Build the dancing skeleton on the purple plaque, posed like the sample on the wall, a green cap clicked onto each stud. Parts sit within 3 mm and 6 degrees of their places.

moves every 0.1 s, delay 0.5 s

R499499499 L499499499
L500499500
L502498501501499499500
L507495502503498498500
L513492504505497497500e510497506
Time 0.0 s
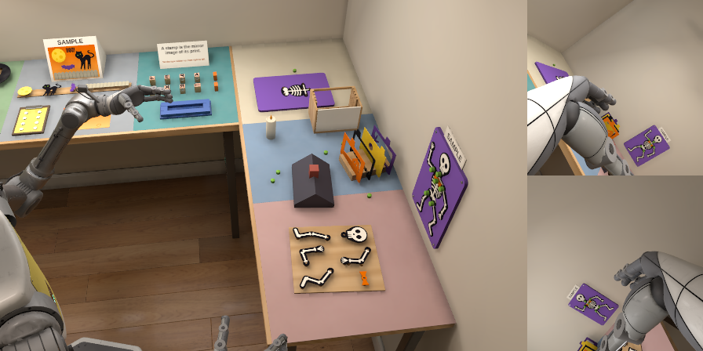C549 R491733356539497592592500461103t509490633i525612635m507613635r489613631e410809293 L417738533581492441441502419104t509510633i525388635m507387635r489387631e308799497

L519489505508495496500e512495509
L523486506510494495500e517495510
L527481504513493494500e522494511
L531476502516492493500e526492512
L535472497519491491500e530491513
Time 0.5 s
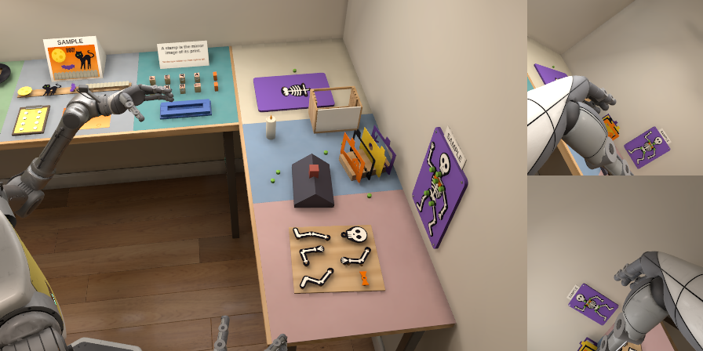C549 R490732356539497592592500461103t509490633i525612635m507613635r489613631e411809293 L419737534581492442443505418104t509510633i525388635m507387635r489387631e310799497

L539468490523492490500e534489514
L545468480527493490500e537486515
L553475470530495492500e538482515
L558487460533497495500e538479515
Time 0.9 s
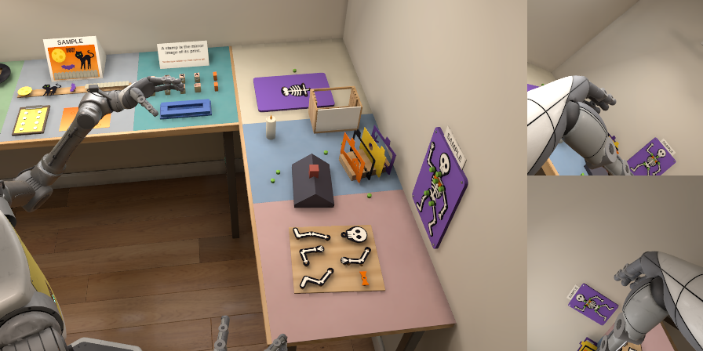C549 R491732356539497592592500461103t509490633i525612635m507613635r489613631e411809293 L429731536585494448450520416104t509510633i525388635m507387635r489387631e317797501

L560495451536499496500e537476515
L559502443539500496500e536472515
L556508436543502496500
L550515429547504495500
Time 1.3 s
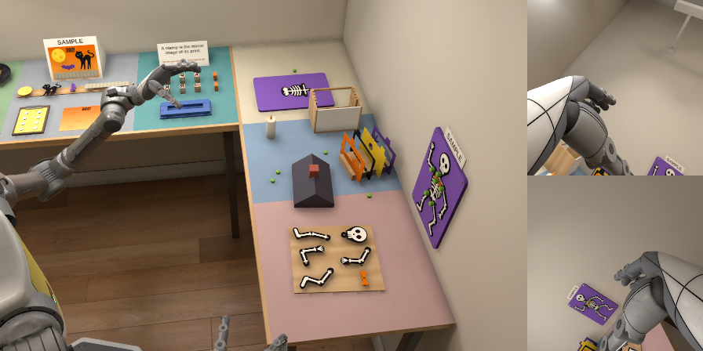C549 R491733356539497592592500461103t509490633i525612635m507613635r489613631e411809293 L445719533590498456464553423104t509510633i525388635m507387635r489387631e330791508

L541516420553507490500e537463512
L526503407559511481500e541461508
L509491396561516473500e543461503
L495492392561520469500e543462499
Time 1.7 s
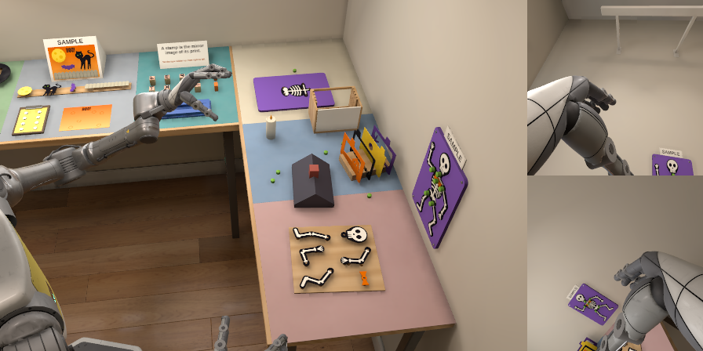C549 R491733356539497592592500461103t509490633i525612635m507613635r489613631e410808293 L470717513591513461471587460104t509510633i525388635m507387635r489387631e346781514

L486507395561523468500e542462495
L483526405561526469500e541461492
L481542421560527472500e539459490
L482555440560528474500e537459488
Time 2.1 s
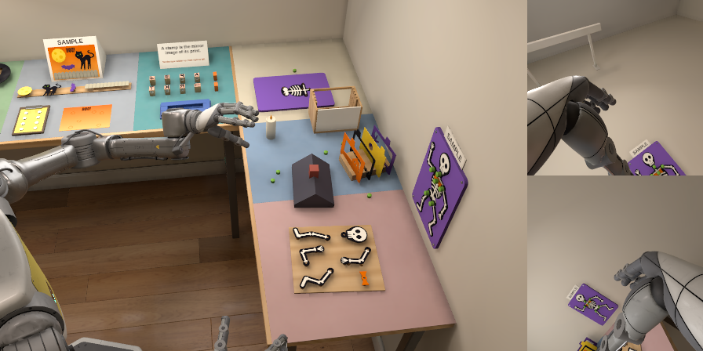C549 R491733356539497592592500461103t509490633i525612635m507613635r489613631e410809292 L488722480592524469487593534104t509510633i525388635m506387635r489387631e361767518

L485563460561529477500e535457486
L490565483560528481500e534457483
L495561504559527485500e530457482
L500552522557524488500e525459482
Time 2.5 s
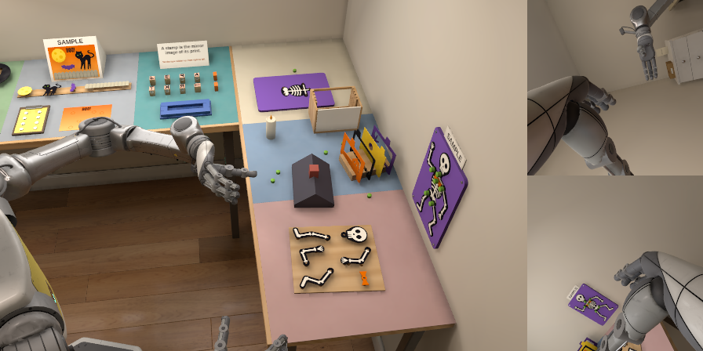C549 R491732355539497592592500461103t509490633i525612635m507613635r489613631e410808293 L484724436589512457539527588104t509510633i525388635m506387635r489387631e378752516

Re499500501 L505541536555521491500e523460480
L510528546553517494500e521463480
Re504502500 L511516549551515496500e520465478
L510504547548514498500e518466477
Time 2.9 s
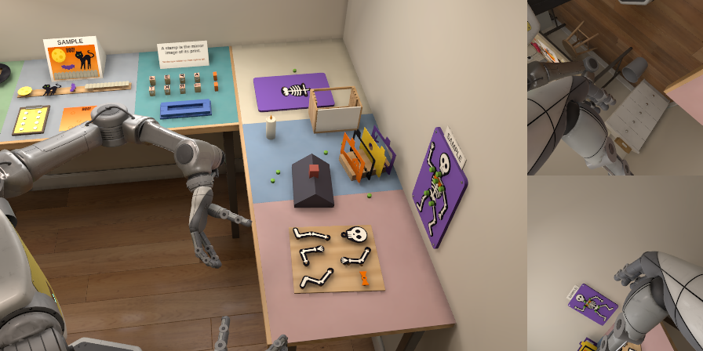C549 R491733355539497592592500461103t509490633i525612635m507613635r489613631e411809292 L477751417575527439563441551104t509510633i525388635m506387635r489387631e392735511

L507496542546512499500e517467475
L505488536543510500500e516469474
L504483531539508500500e514474475
L504479526533505500500e512481478
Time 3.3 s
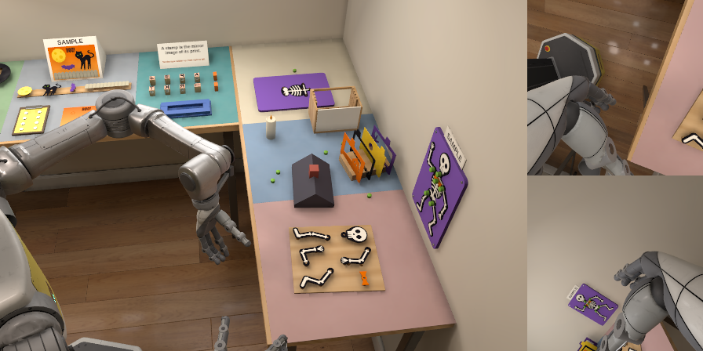C549 R491733355539497592592500461103t509490633i525612635m507613635r489613631e410808293 L479771432564561453555421472104t509510633i525388635m506387635r489387631e400720504

L503479520527503500500e509484481
L502481515521502500500e507488485
L501486510515501500500
L500491505509501499500
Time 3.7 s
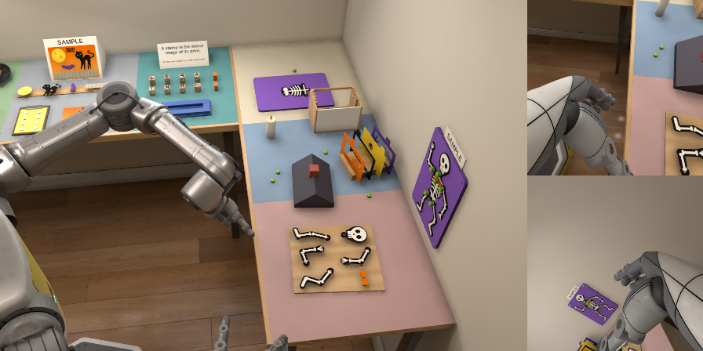C549 R491733355539497592592500461103t509490633i525612635m507613635r489613631e411809292 L483771452560579488542456420104t509510633i525388635m506387635r489387631e406706495

L500496502504500499500
hold
L498499500500500500500
L498499500
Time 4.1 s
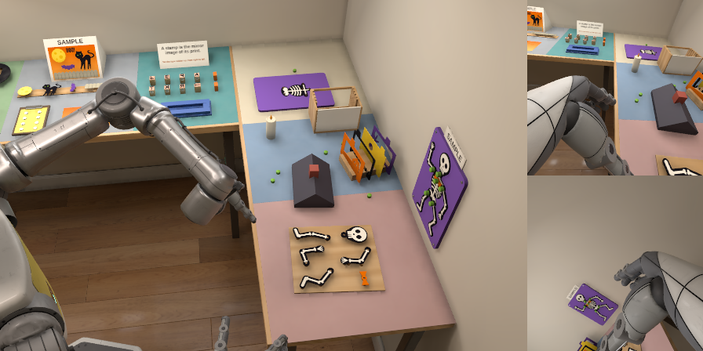C549 R491733355539497592592500461103t509490633i525612635m507613635r489613631e411809293 L486763463561578517536492407104t509510633i525388635m506387635r489387631e409698488

hold
B503502497
B511507490
B521514480
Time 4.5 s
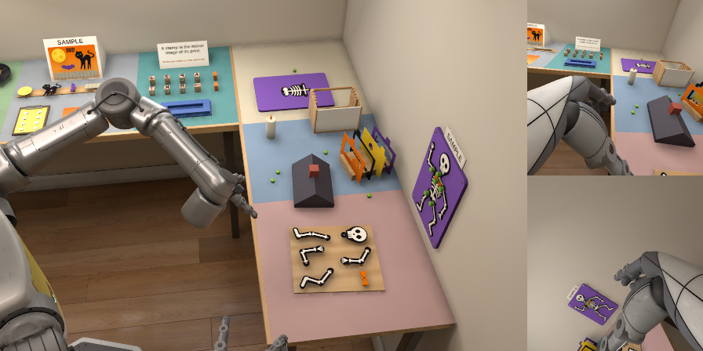C549 R491733355539497592592500461103t509490633i525612635m507613635r489613631e410809293 L486760464561575523535500406104t509510633i525388635m506387635r489387631e410696486

B530520471
B539525463
B547529456
B553533450
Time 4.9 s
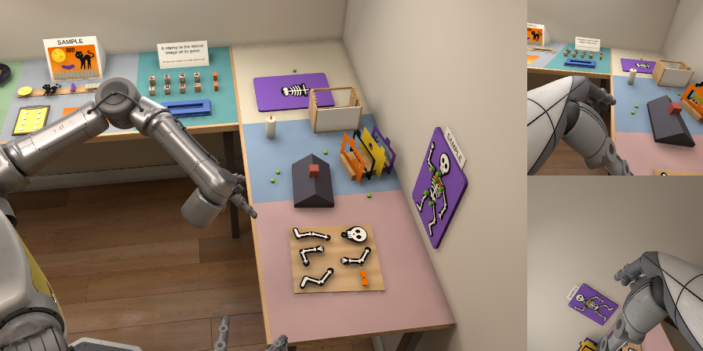C549 R491733355539497592592500461103t509490633i525612635m507613635r489613631e410809293 L486760464561575523535500406104t509510633i525388635m506387635r489387631e410696486

B555535447
B557536445
B557535446
B556534447
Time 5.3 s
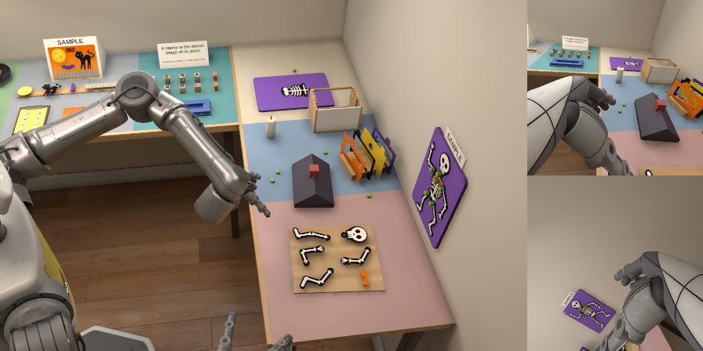C549 R494733357546497589589500454103t509490633i525612635m507613635r489613631e410809301 L498760466563576518528500404104t509510633i525388635m506387635r489387631e424696494

B552532451
B546529456
B538525463
B529519472
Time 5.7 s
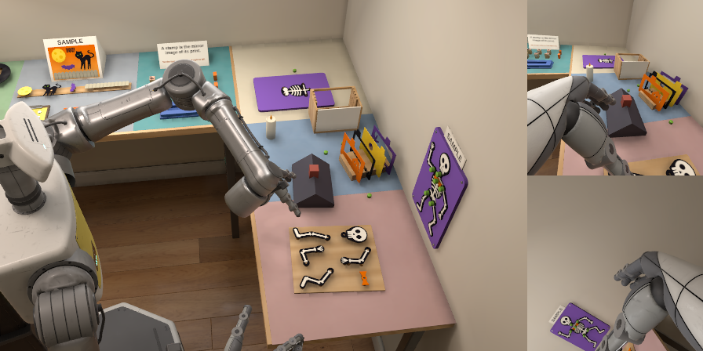C549 R501733359559497581581500441103t509490633i525612635m507613635r489613631e408809316 L521760466565576508513500401104t509510633i525388635m506387635r489387631e452696504

B520513481
B510507490
hold
hold
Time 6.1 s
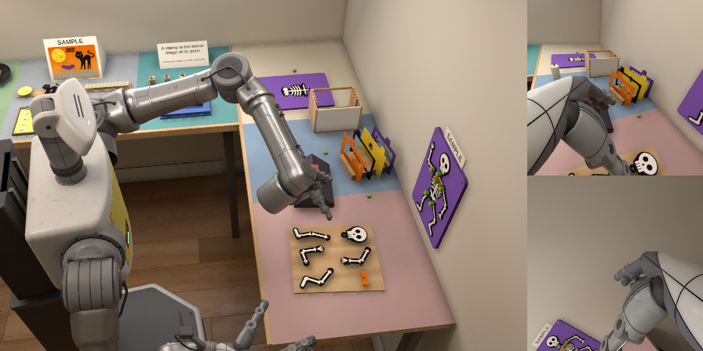C549 R508733360570498571571500430103t509490633i525612635m507613635r489613631e409808331 L544761463565576499498500400104t509510633i525388635m506387635r489387631e480696510

hold
hold
hold
hold
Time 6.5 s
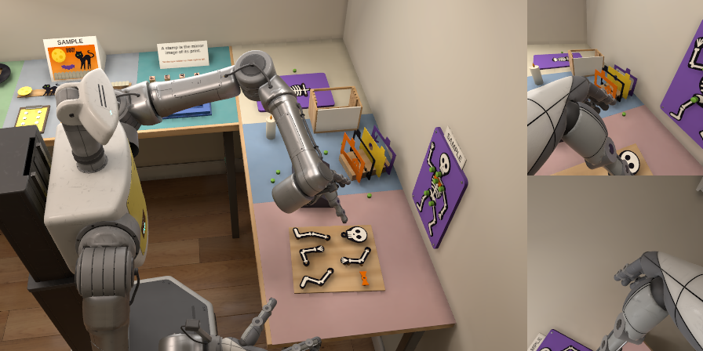C549 R510733360574498567567500426103t509490633i525612635m507613635r489613631e410808337 L553760460565576495492500400104t509510633i525388635m506387635r489387631e492696512

hold
hold
Li499500500m500503500
Li497500500m499521497r499514501
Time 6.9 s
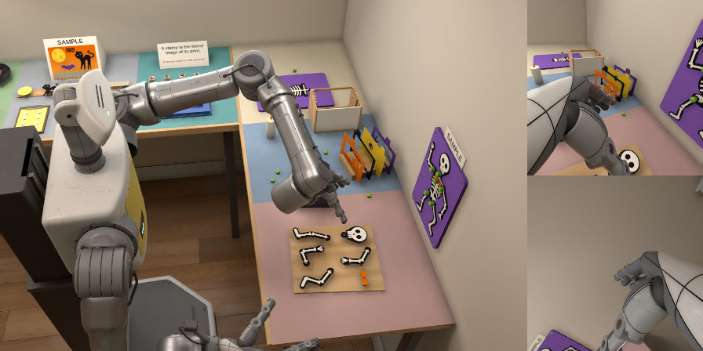C549 R510733360574497567567500426103t509490633i525612635m507613635r489613631e411809337 L552760460565576495492500400104t509510633i525388635m506387635r489387631e492696512

Li494500500m499551481r499542493
Li493500500m500559454r500565465
Lm501541451r501554446
Lm501515466r502526453
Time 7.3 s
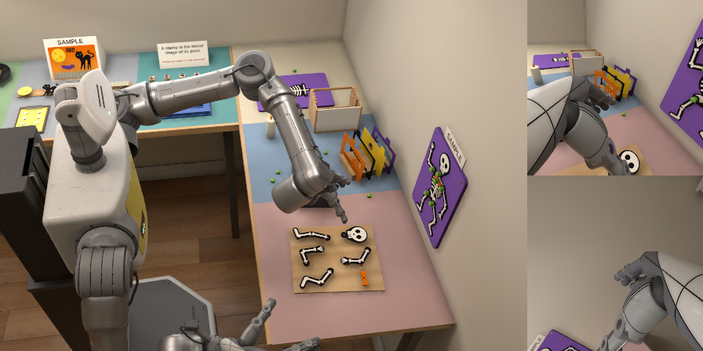C549 R510733360574497567567500426103t509490633i525612635m507613635r489613631e411808337 L552760460565576495492500400104t509510633i525388635m506387635r489387631e492696512

Lr501505475
Lm500500496r501501492
Lt500497501i499501500m500500498r500499495
L500500501t501494501i499504501
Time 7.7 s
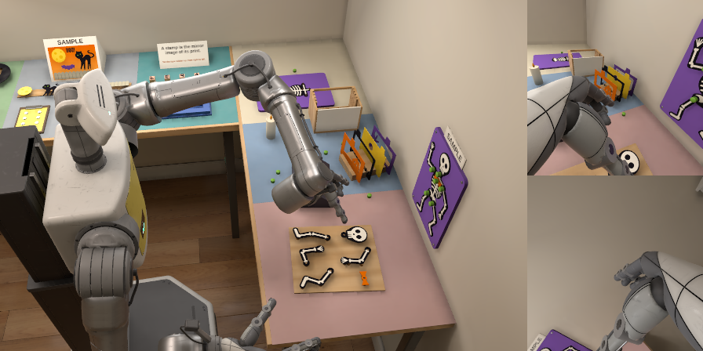C549 R510733360574497567567500426103t509490633i525612635m507613635r489613631e411809337 L552760460565576495492500400081t509510633i519388635m505438615r487431622e492696512

L502501501t501491500i499507500
L506504502t502490500i500508500r500500499
L509508502t501490500i500507499
L511513502t502490498i500507499
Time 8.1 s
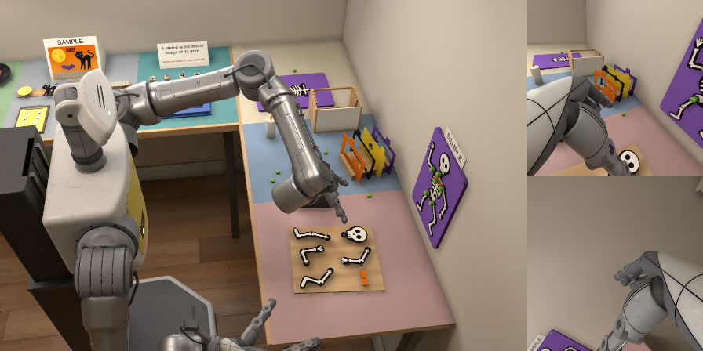C549 R510733360574497567567500426103t509490633i525612635m507613635r489613631e411809337 L552760460565576495492500400073t509510633i517389635m506453581r489457575e492696512

L512517501500500500500t502490495i500509496
L512521501t501492499i501508500
L513525502500500500500t500501500i500501500
L512528502t500500498i500501497
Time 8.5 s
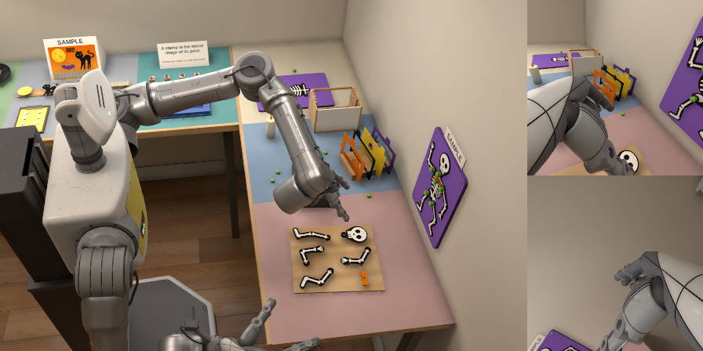C549 R510733360574497567567500426103t509490633i525612635m507613635r489613631e411808337 L554761460565576495492500400059t510501634i516398636m506453580r489456572e492697512

L510529502t501490497i501510498m500500499r500500499
L508527501500500500500t500500499i500499499m500501500r500500499
L505526501t500501499i500499498r500500501
L503522501t500493499i500507498m500500499r500500499
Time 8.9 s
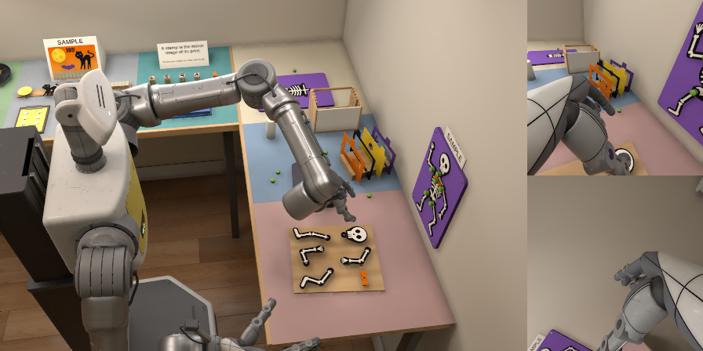C549 R510733360574497567567500426103t509490633i525612635m507613635r489613631e411808337 L559769460565576495492500400041t513488631i516409633m506453580r489456571e494702510

L501519501t500502500i500498500m500500499r500500499
L500515501t500502500i500497500m500499500r500500501
L499513501m500500501r500500501
L499508501
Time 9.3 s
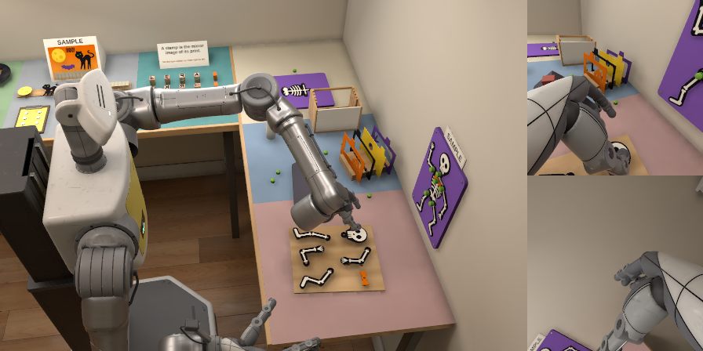C549 R510733360574497567567500426103t509490633i525612635m507613635r489613631e411808337 L564781461565576495492500400034t513484630i517414633m506453580r489456571e495710507

L499505501
L499502501
hold
hold
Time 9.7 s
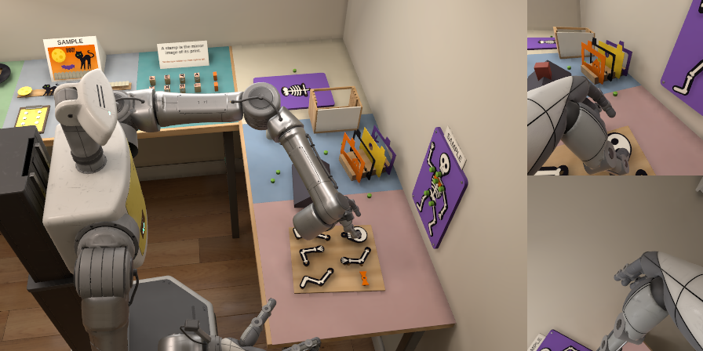C549 R510733360574497567567500426103t509490633i525612635m507613635r489613631e411808337 L565790461565576496492501400037t513486630i517412632m506453579r489457570e496716505

hold
hold
L498498501
hold
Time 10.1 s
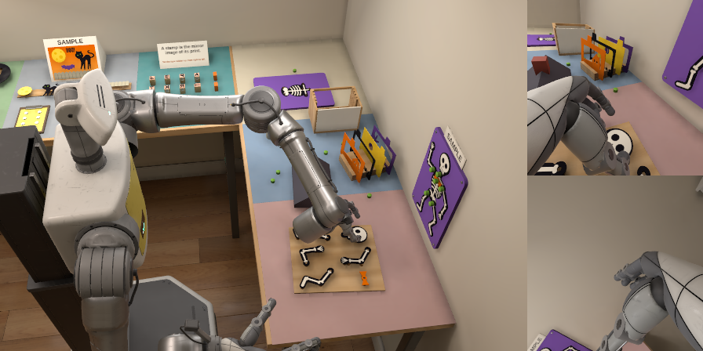C549 R510733360574497567567500426103t509490633i525612635m507613635r489613631e411808337 L565793461565576495492500400039t513487629i517410631m506453580r489456571e496718504

L498498501
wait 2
L501505501500500501500
L503512500
L503516500
L502514501
L500511500
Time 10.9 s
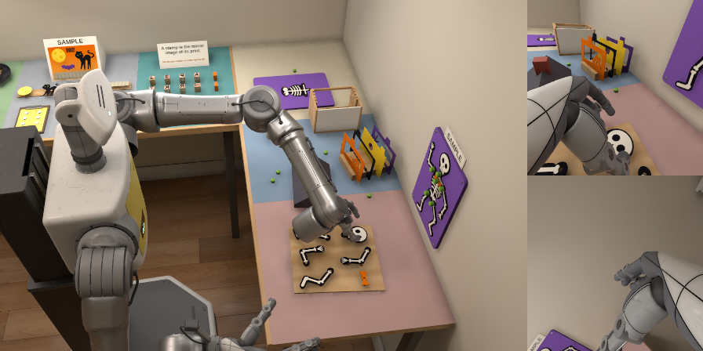C549 R510733360574497567567500426103t509490633i525612635m507613635r489613631e411809337 L565792461565576495492500400040t513487629i517410631m506453580r489456571e496718505

L499508501
L499504501
L499501501
hold
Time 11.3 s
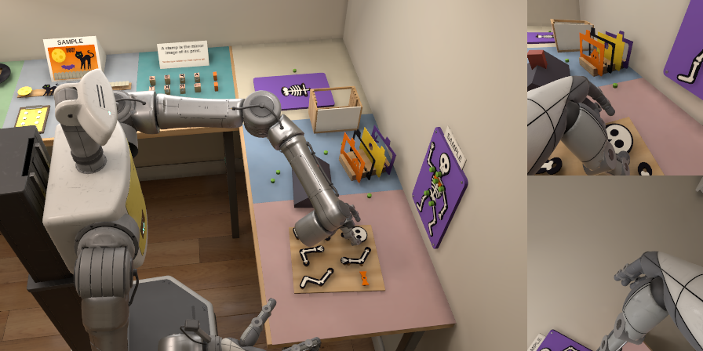C549 R510733360574497567567500426103t509490633i525612635m507613635r489613631e411809337 L567797461564577496492501400040t513487629i517410631m506453580r489456571e496721503

hold
Lt500499498i499502498
Lt501496495i499505495
L499498500t502493493i500505494
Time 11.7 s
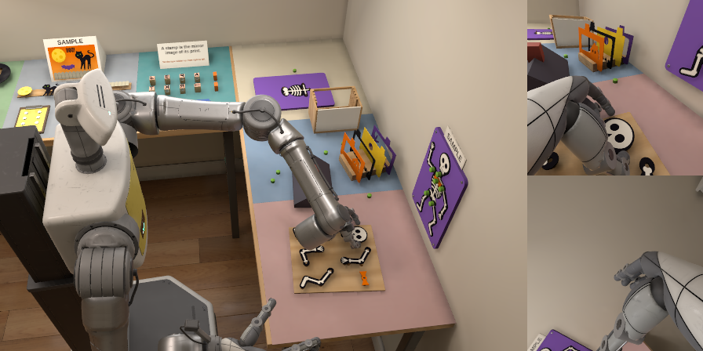C549 R510733360574497567567500426103t509490633i525612635m507613635r489613631e411808337 L567801461564577495492500400040t513487629i517410631m506453580r489456571e496724502

Lt501496496i500504495
Lt501498497i501505497
Lt500499499
hold
Lt499499504
Lt499496503i500504499m500500497r500500497
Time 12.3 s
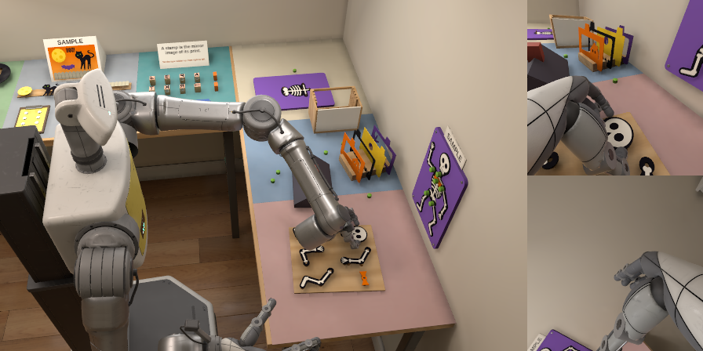C549 R510733360574497567567500426103t509490633i525612635m507613635r489613631e411809337 L567801461564577495492500400031t514482624i516416625m506453580r489456571e496724502

hold
L499498501t500495499i500506499m500500496r500500497
L499493501t500495498m500500497r500500497
L499484502t500495498m500500497r500500497
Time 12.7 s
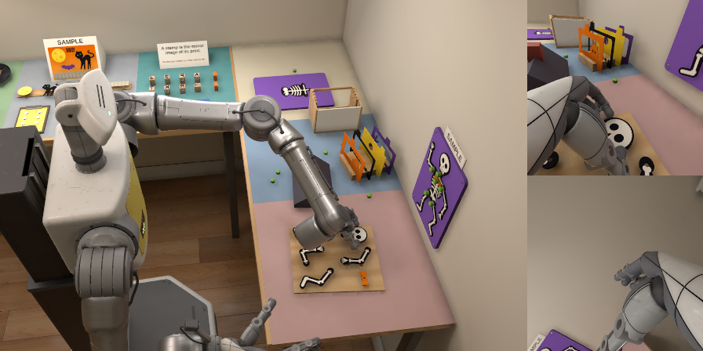C549 R510733360574497567567500426103t509490633i525612635m507613635r489613631e411809337 L567801461564577495492500400031t514483622i517418624m506453580r489456571e496724502

L498473508t500494499i501505499m501500497r500500497
L497464515499499500500t500494499m501500497r500499497
L496461527
L495463537t500494499m500500497r500499498
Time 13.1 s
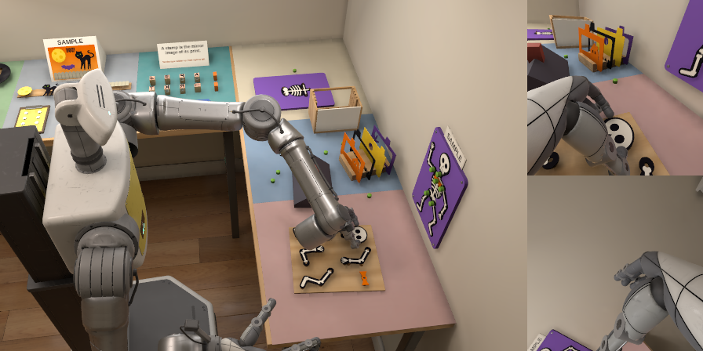C549 R510733360574497567567500426103t509490633i525612635m507613635r489613631e411808337 L567800461564577495492500400030t514483625i516419623m506453576r489456568e496724502

L495468545
L495473549501499500500t500494499m500499498r500499498
L495478551e487485542
L494481552
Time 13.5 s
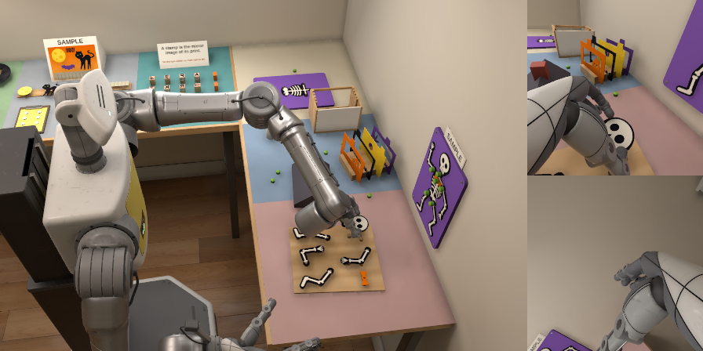C549 R510733360574497567567500426103t509490633i525612635m507613635r489613631e411809337 L566788465564577495493500400031t514483625i517419624m507453573r489456564e496716507

L494484554500499500500
L494486554
L494488554500499500500
L494489555500498500500
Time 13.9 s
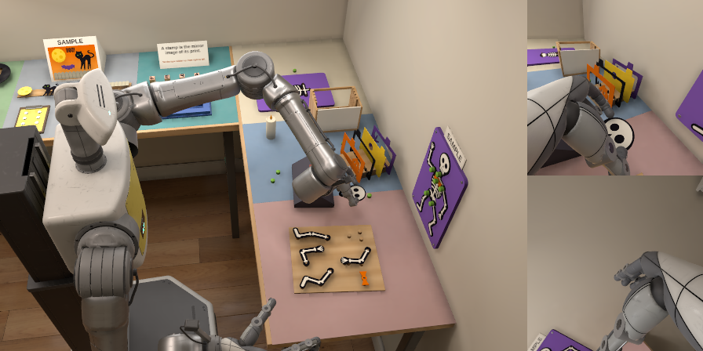C549 R510733360574497567567500426103t509490633i525612635m507613635r489613631e411809337 L565776484564577496494500400031t514483625i517419624m507452570r489455562e492705524

L494492555
L494494555
L494495555500499500500
L494496555
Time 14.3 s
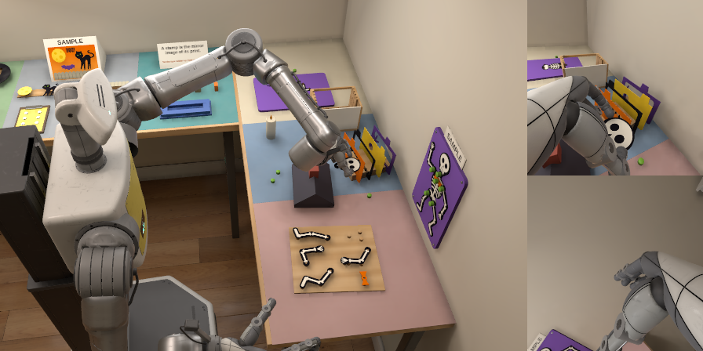C549 R510733360574497567567500426103t509490633i525612635m507613635r489613631e410808337 L563770506564576496494500400031t514483625i517419624m507452570r489454561e485699543

L494497555
L493498555500499500500
L493499555
L494499555500499500500
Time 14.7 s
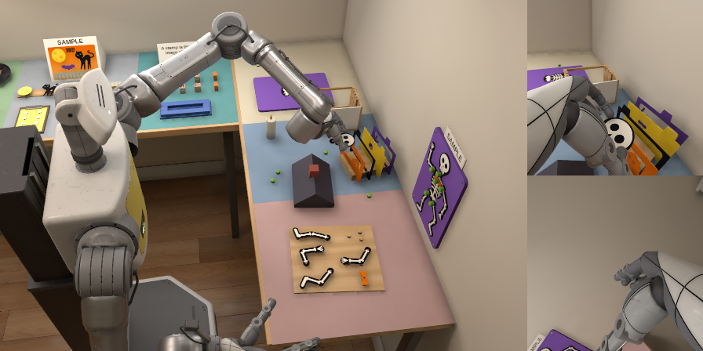C549 R510733360574497567567500426103t509490633i525612635m507613635r489613631e410808337 L561767529564577497496500400031t514483625i517419624m507452570r489454561e474696558

L494499555e476500518
L493499555500499500500
L493499555
L494499555501499499500
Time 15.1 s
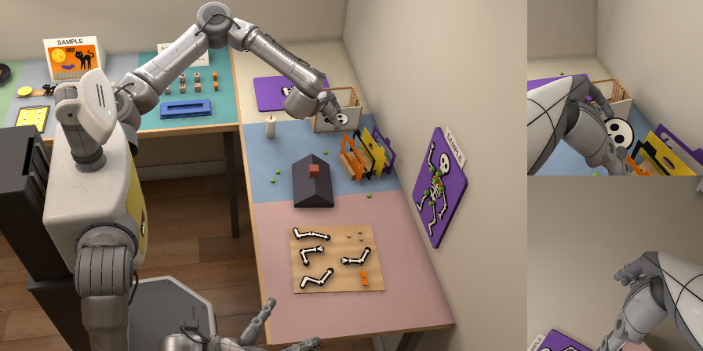C549 R510733360574497567567500426103t509490633i525612635m507613635r489613631e410808337 L559766552564577498497500400031t514483625i517419624m507452570r489454561e463696571

L494499554501499499500
L494499554
L494499554500499500500
L493500555e490504506
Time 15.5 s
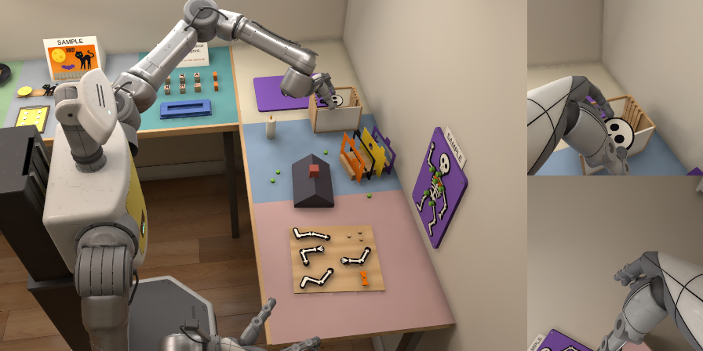C549 R510733360574497567567500426103t509490633i525612635m507613635r489613631e411809337 L558766575564577499498500400031t514483625i517419624m507452570r489454561e452696580

L493507553
L494515550500499499500
L495526544
L496534538
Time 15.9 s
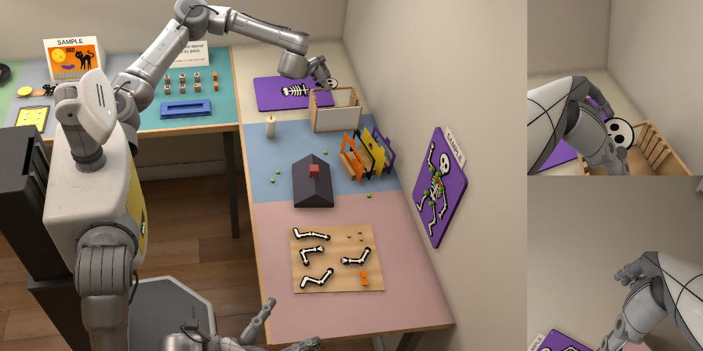C549 R510732360574497567567500426103t509490633i525612635m507613635r489613631e411809337 L556766598564577500499500400031t514483625i517419624m507452570r489454561e444699585

L496541530501499500500
L497544522
L498540512
L499534505
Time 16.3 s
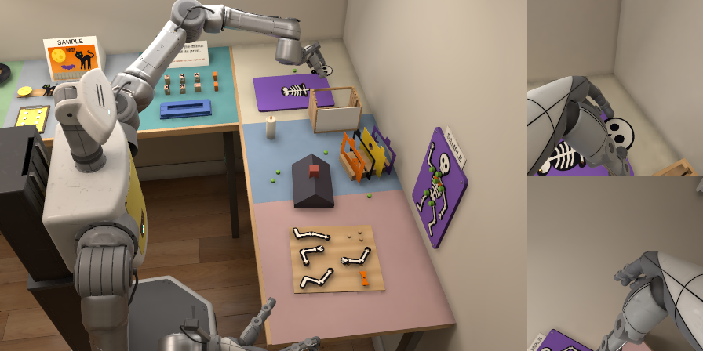C549 R510732360574497567567500426103t509490633i525612635m507613635r489613631e411809337 L554771621564577500500500400031t514483625i517419624m507452570r489454561e441702588

L499524501
L499516498
hold
L499501498
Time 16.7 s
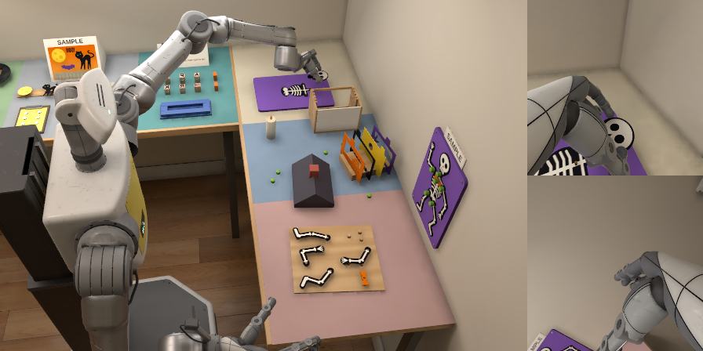C549 R510732360574498567567500426103t509490633i525612635m507613635r489613631e411809337 L553788633564577501501500400031t514483625i517419624m507452570r489454561e444712588

hold
hold
hold
hold
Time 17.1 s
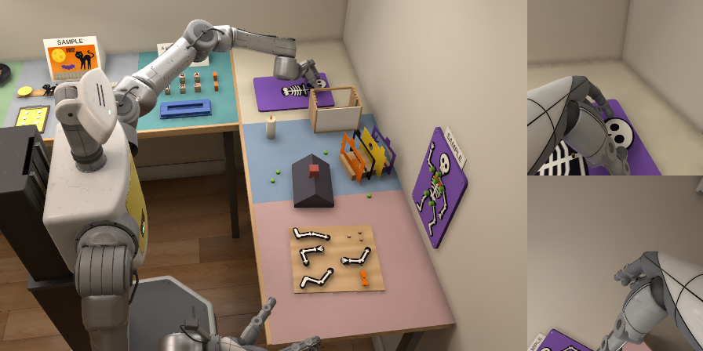C549 R510732360574497567567500426103t509490633i525612635m507613635r489613631e411809337 L553798634564577501501501400031t514483625i517419624m507452570r489454561e447719587

L500498498
L500498497
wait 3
L500501501497499502500
L501504501495498503500
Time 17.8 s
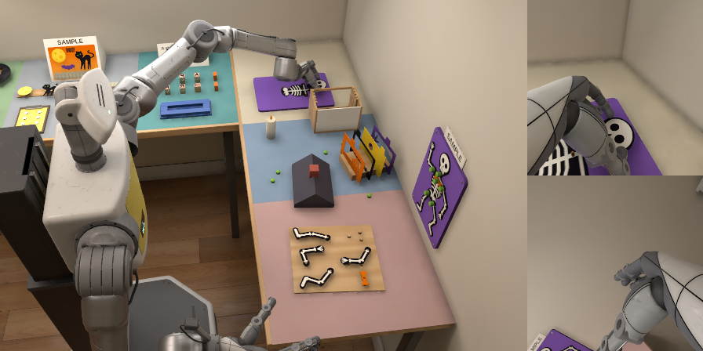C549 R510732360574497567567500426103t509490633i525612635m507613635r489613631e411809337 L553798634564577501501501400031t514483625i517419624m507452570r489454561e447720587

L501505500
L500504499499500501500
L499503499
L499504499
hold
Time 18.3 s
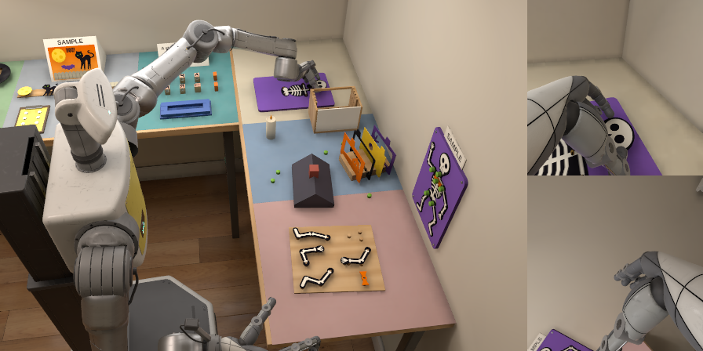C549 R510732360574497567567500426103t509490633i525612635m507613635r489613631e411809337 L553798634563578500502499400031t514483625i517419624m507452570r489454561e448720586

hold
hold
hold
hold
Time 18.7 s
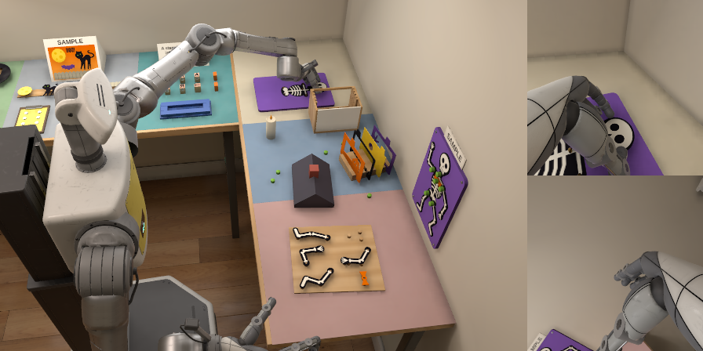C549 R510732360574497567567500426103t509490633i525612635m507613635r489613631e411809337 L554801634561579498503496400031t514483625i517419624m507452570r489454561e449722586

Lt500497500i500503499
L499497499t500501500i500501500
L499496499t500501501i500499500
L499495499
L499495499t500502502i500497501m500500501r500500501
L499494499t499505505i500493506m500501505r500501505
L499490499t499505505i500493507m499500506r500501506
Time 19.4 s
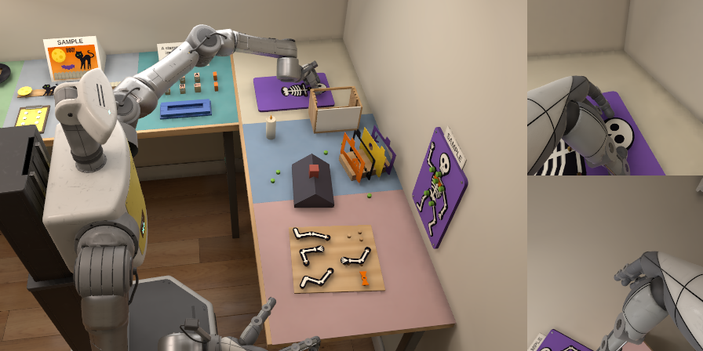C549 R510732360574497567567500426103t509490633i525612635m507613635r489613631e411809337 L554802634561579498502496400031t514483625i517419624m507452570r489454561e449723585

L499483498t499503502m499500507r500501506
L499470496m500500506r500501505
L499459493t500499499e494474502
L499452485r500501502e491470502
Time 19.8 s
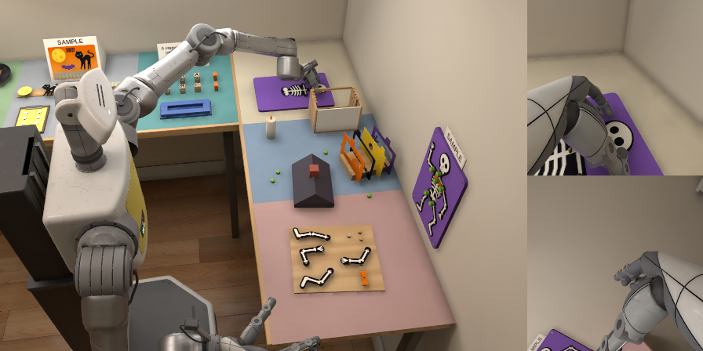C549 R510732360574497567567500426103t509490633i525612635m507613635r489613631e411809337 L554800634561579498503496400033t514484626i517418624m507452570r489454561e449722586

L500451476500501500500i499500500m500500501r500500501e489471502
L501455466r500500501e490472500
L501462458500501500500
L501476451500501500500
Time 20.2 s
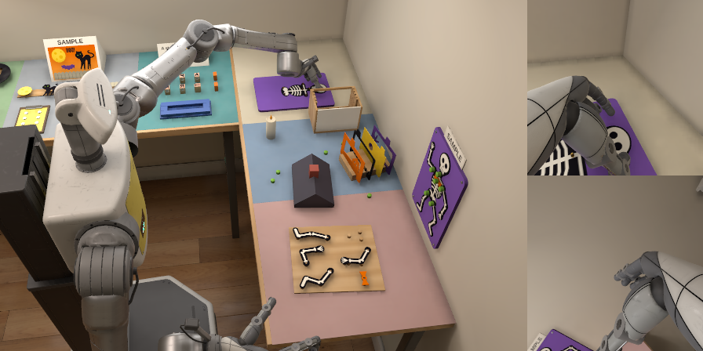C549 R510732360574497567567500426103t509490633i525612635m507613635r489613631e411809337 L554793633561579499503496400040t513488630i517411631m507453578r489456569e447718587

L501487446500502500500
L502495443500502500500
L502499442500502500500
L502500442
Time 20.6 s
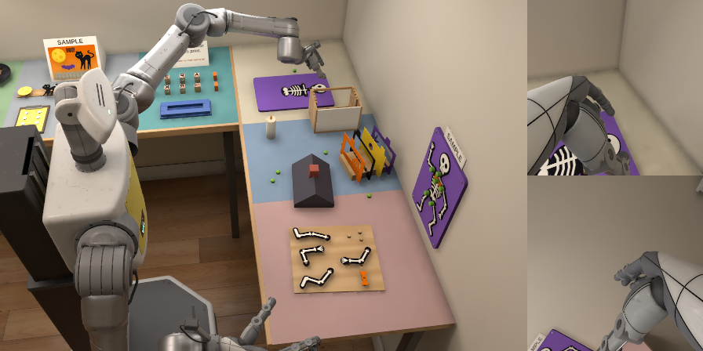C549 R510732360574497567567500426103t509490633i525612635m507613635r489613631e410808337 L554774624562579498502496400039t513488629i516411631m507453580r489456571e442705588

L501501442500502500500
L501501442e520495487
L501502443501502500500
L501502443
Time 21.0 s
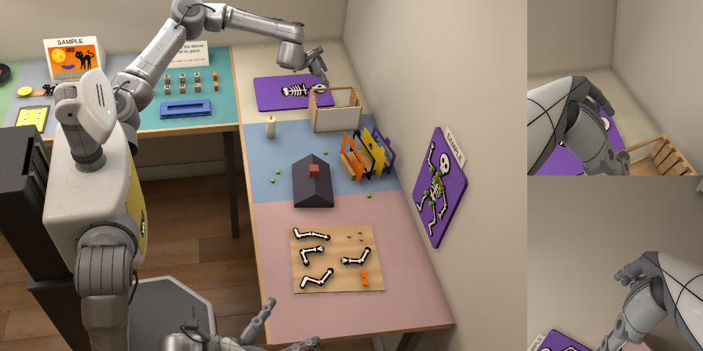C549 R510732360574497567567500426103t509490633i525612635m507613635r489613631e411809337 L554768603562578498500497400040t513488629i516411631m507453580r489456571e442698586

L502502442500502500500
L501502443
L501502444500501500500
L501502443500502499500e530499474
